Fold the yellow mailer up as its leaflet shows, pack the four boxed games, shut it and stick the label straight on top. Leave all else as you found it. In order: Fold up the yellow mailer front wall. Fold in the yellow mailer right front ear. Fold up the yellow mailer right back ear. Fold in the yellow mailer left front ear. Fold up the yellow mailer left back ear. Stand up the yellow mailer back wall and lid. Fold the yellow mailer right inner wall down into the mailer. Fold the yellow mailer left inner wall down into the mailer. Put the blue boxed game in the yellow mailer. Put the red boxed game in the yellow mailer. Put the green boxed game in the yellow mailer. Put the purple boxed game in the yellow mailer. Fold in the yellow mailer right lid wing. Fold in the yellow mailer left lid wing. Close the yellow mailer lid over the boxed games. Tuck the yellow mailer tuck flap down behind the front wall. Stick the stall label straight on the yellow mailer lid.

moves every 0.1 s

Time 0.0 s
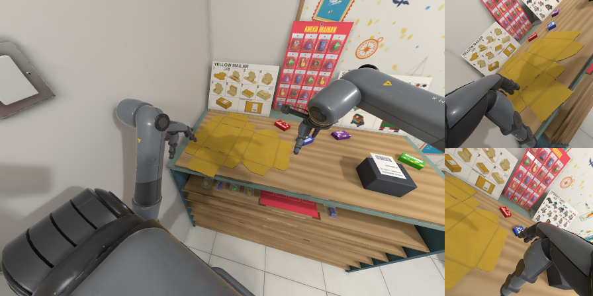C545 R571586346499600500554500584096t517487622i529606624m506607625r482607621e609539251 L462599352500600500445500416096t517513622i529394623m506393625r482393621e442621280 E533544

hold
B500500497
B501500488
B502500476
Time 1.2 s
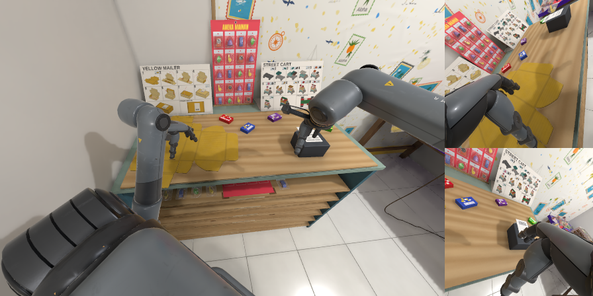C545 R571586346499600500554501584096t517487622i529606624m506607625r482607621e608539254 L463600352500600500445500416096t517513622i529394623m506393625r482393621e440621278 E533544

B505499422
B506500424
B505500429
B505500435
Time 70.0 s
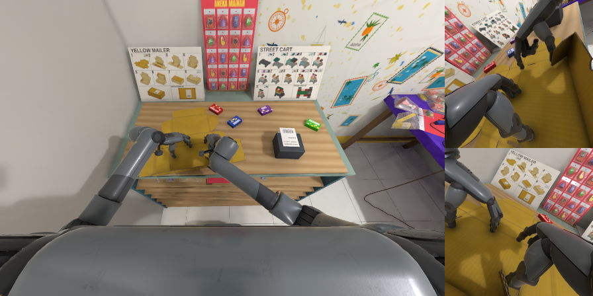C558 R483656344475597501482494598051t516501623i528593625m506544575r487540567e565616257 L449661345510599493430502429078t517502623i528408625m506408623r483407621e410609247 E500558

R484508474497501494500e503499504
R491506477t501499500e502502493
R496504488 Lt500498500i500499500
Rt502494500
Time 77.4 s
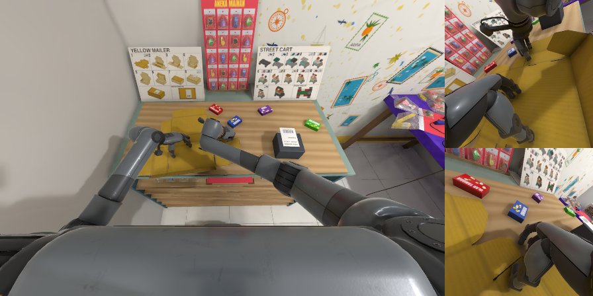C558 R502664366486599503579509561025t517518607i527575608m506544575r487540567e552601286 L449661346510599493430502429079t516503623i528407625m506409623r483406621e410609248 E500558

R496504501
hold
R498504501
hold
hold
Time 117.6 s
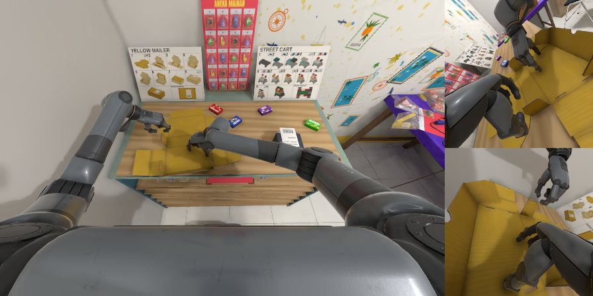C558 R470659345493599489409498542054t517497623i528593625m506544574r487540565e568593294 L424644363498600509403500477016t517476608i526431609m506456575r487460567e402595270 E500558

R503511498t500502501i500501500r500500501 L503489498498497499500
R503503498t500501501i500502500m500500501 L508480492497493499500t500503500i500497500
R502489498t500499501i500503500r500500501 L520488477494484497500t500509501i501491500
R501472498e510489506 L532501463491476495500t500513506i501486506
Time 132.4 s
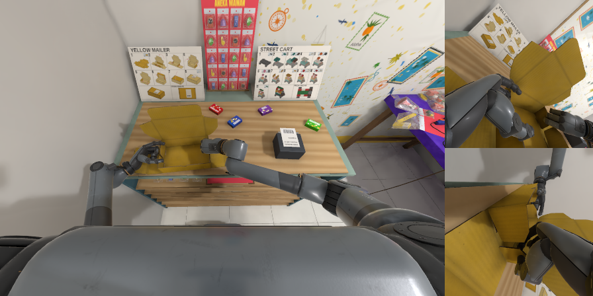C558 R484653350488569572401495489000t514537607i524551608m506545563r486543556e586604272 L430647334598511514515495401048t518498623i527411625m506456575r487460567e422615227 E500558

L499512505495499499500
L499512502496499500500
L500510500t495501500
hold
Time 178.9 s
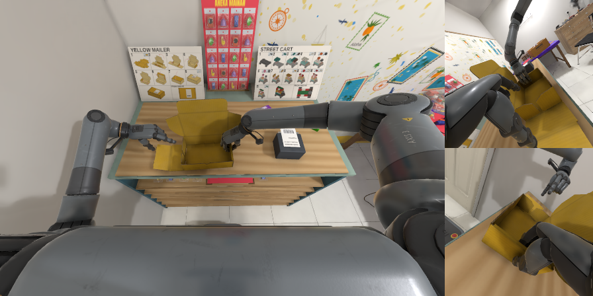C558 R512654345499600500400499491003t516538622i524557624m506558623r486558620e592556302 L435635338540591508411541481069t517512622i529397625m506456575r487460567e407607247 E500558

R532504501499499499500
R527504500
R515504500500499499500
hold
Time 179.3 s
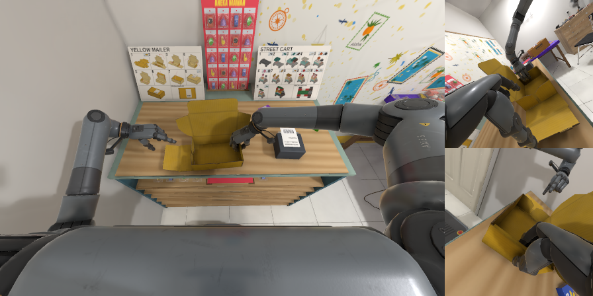C558 R521654345500600500400500490003t516538622i524557624m506558623r486558620e598556299 L436635338540591508411541482070t517512622i529397624m506456575r487460567e407607247 E500558

hold
hold
hold
Rt506528487r500496499 Lm500500505r500501501
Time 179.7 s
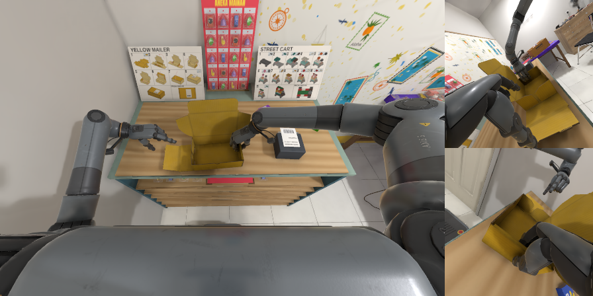C558 R521654345500600501401500490003t516538622i524557624m506558623r486558620e598556299 L436635338540591508411541482070t517512622i529397624m506456575r487460567e407607247 E500558

Lm500494523r500502515
Lm500469543r500488540
Li500497499m500446542r497450552
Lm500449525r495434537
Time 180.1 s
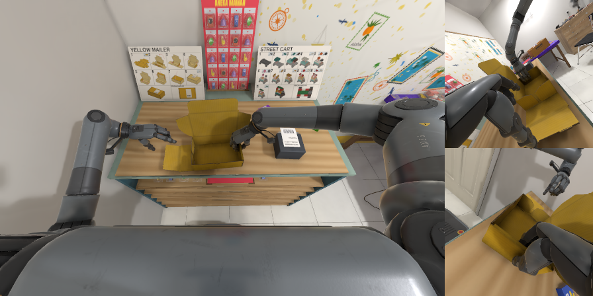C558 R521654345500600501401500490003t516537622i524557624m506557623r486558620e598556299 L436635338540591508411541482083t517512622i529396624m506430618r487448608e407607247 E500558

Lm500465506r495447513
Lm500483500r498478499
Lr499491498
hold
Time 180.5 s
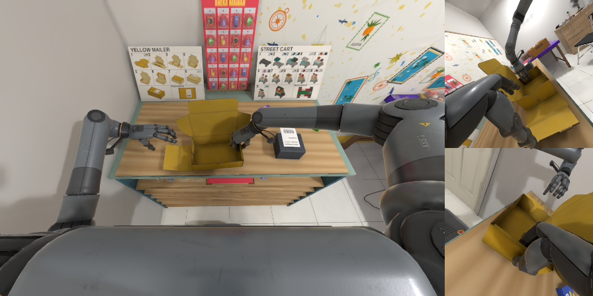C558 R521654345500600501401500490003t516537622i524557624m506557623r486558620e598556299 L436635338540591508411541482096t517513622i529394623m506393625r482395621e407607247 E500558

hold
Lr500499500
hold
hold
hold
hold
hold
hold
Rt505528487i499483493m500489494r500495498
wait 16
L501512490500496500500t500488502i500505502m500505500r500505500
L501523480500493499500t500483502i499510502m500511500r501511500
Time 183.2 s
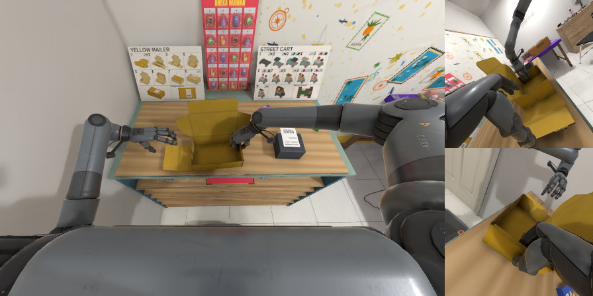C558 R521654345500600500401500490003t516537622i524557624m506557623r486557620e598556299 L436639335540591510411541478095t517507623i529396624m506396625r482396621e407608244 E500558

R503504499 L501529484501495499500t500490501i499511501m500511500r501512500
L501530494501498498500t500495500i499511500m500511500r501511500
L504529500501500497500t500496500i500499500m500501500r500504500
R502504500499500500500 L508525501501500495500t501482500i500505501m500503500r500504500
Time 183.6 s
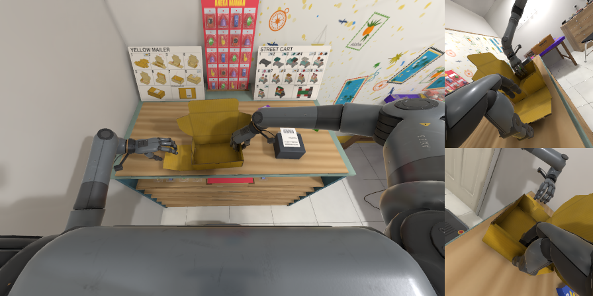C558 R522654345500600500401500490003t516537622i524557624m506557623r487557620e598556299 L437651332543589513414545476075t517497624i528405625m506406625r483407621e411610238 E500558

L518510502502500491500t500498500i500503500m500504500r500503500
Rt505527488m500489495 L527494502503500487500i500501499
L529483502504500486500i500500499
L527479502504500487500i500501500
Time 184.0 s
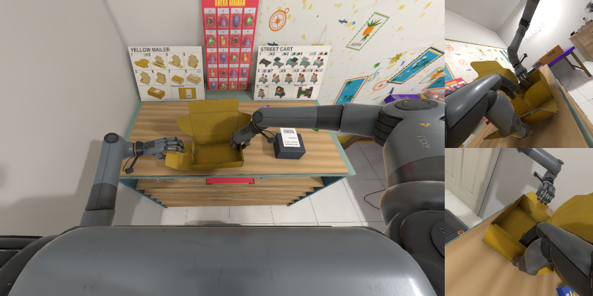C558 R522654345500600500401500490003t516537623i524557624m506557623r487557620e598557299 L448647333559579517424561479071t517496623i528409625m506410625r484410621e417613239 E500558

L523475502503500489500i500502500
L520472501503500490500
L523473502502500491500
L528477502502501491500t501496501
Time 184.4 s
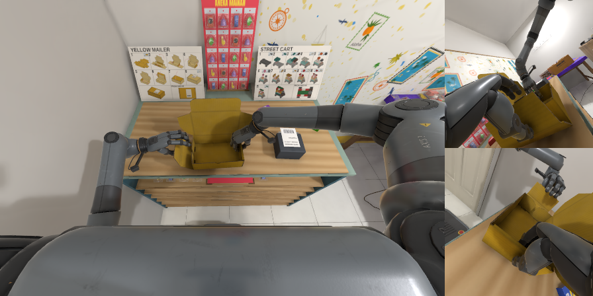C558 R522654345500600500401500490003t516537623i524557624m506557623r487557620e598557299 L458636334569569520433572481073t516499623i527410625m506410625r484410621e421615237 E500558

L533483503502501493500
R501504500 L535489504501500495500t501495501
L536497504
L535505504500500500500t501496500
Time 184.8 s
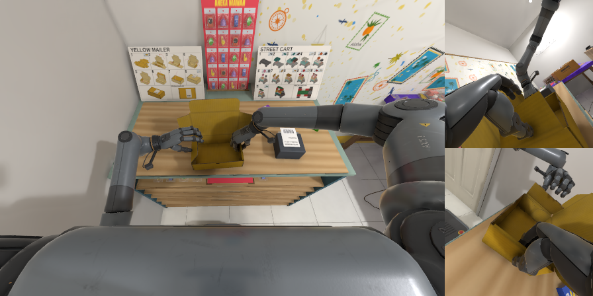C558 R522654345500600500401500490003t516536623i524556624m506556623r487557620e598557299 L473632335573565521437576482072t516498624i527410625m506410625r484410621e427617238 E500558

L530515504499500503500
L524520503499500505500t501496500i500502500m500503500r500503500
L505507501499500502500t500496500i500504500m500505500r500505500
L484489499500499498500t500499500
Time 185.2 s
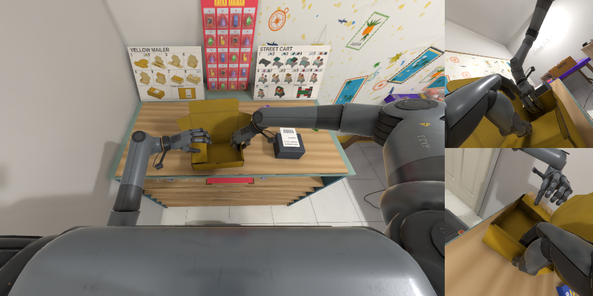C558 R521654345500600500401500490003t516537623i524556624m506557623r487557620e597556299 L478635336570568519434573482060t517490624i527413625m506414625r484414621e429618238 E500558

L468483497i500500499m500500499
L459485496501500498500t500496500i500502500m500501500
L453492496500501499500t499502500m500501500
L449499496499500501500t499503500
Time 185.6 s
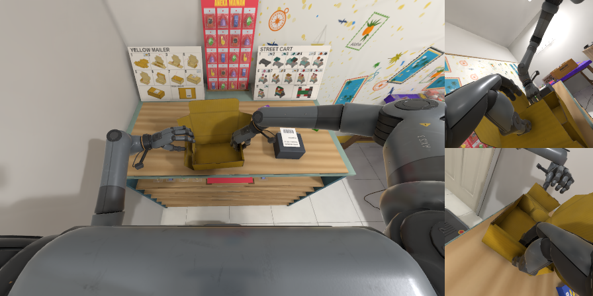C558 R522654345500600500401500490003t516536623i524556624m506556623r487557620e598556299 L461630334571567520435574482057t517489624i527415625m506415625r484415621e423616237 E500558

L448507496499500503500
L450514496499500504500
L457515498499500504500
L466512498499500503500
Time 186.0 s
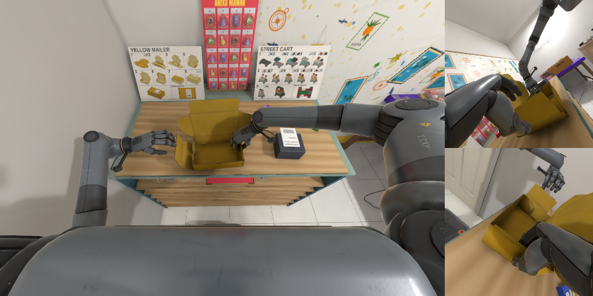C558 R522654345500600500401500490003t516536623i524556624m506556623r487557620e598556299 L441635332568571520432570481060t516491624i527415625m506415625r484415621e415613238 E500558

L481507499
L493503500
hold
hold
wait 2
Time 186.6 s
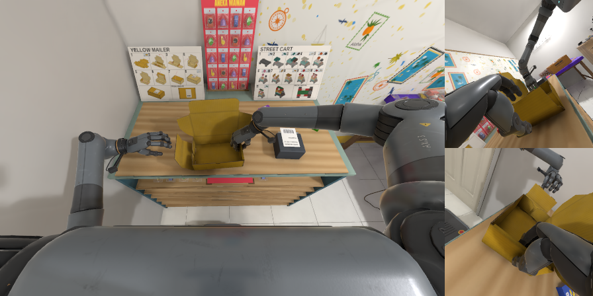C558 R522654345500600500401500490003t516536623i524556624m506556623r487557620e598556299 L437636332567572519431570481060t516491624i527415625m506416625r484415621e413612239 E500558

L503505511499506504500t500499500r500502500
L506511520498511507500t501493500i500504500m500502500r500503500
L506520517498508507500t501500500i500500499m500501500
Rt504528488i499485493m500490495r500495498 L508526507499503505500t501493500i500504500m500503500r500501500
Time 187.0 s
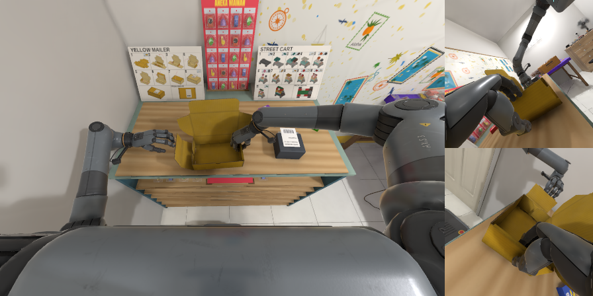C558 R522654345500600500401500490003t516537623i524556624m506556623r487556620e598556298 L439641336563577511424564487055t517488624i527418625m506417625r484417621e412610248 E500558

L517519502t500501500i500500501m500501500
L526508502t500499500i500502501m500502500r500501500
L531504503500500499500i500501500
L533502504501500497500
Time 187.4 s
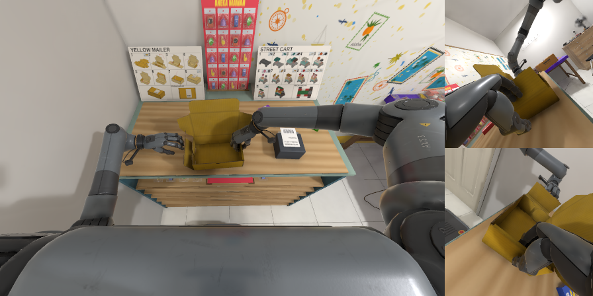C558 R522654345500600500401500490003t516536623i524556624m506556623r487556620e598557299 L449646338562577510424563487052t517487624i527419625m506419625r484418621e416612249 E500558

L532502504501500497500i500500499
L531502504500500497500t500498500i500503500m500503500r500503500
L532502504t500497500i500503500m500501500r500504500
L530501503500500498500t500488498i500506499m500504499r500505500
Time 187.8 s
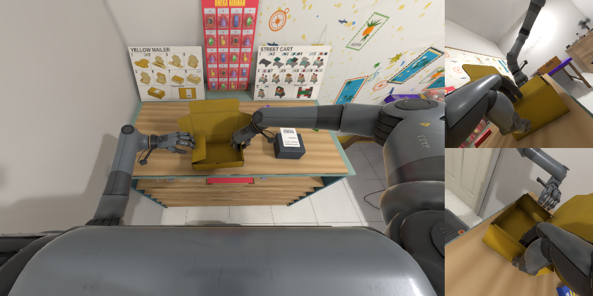C558 R522654345500600500401500490003t516536623i524556624m506556623r487556620e598556299 L463647339566575511426567488048t517486624i526422625m506421624r485421621e422614249 E500558

L521503502500500500500t501477496i499512498m500506499
L509505502500499503500t501481496r500505500
L504505501500500503500t501489499i499507500m500505500r500505500
L504505501500500503500t501496500i500502500m500501500r500505500
